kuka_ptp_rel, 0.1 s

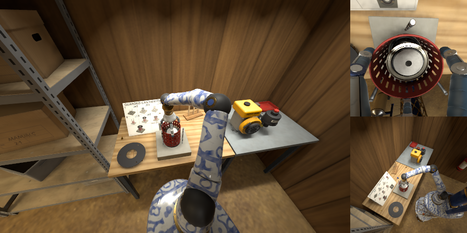R joints -126 -47 -121 95 -51 65 159, 539 -152 215, 2 -11 -99, -75 -66 6, 139, tips 0 -80 147, 67 35 147, -68 35 147. Torso joints 591. Base. Camera 14 110 842, 65 -36 -67, -49 -87 0

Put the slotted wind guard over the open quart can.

PTP_REL {A1 -0.31, A2 -0.50, A3 -0.42, A4 0.05, A5 -0.46, A6 -0.44, A7 0.32}
GRIP(123.8)
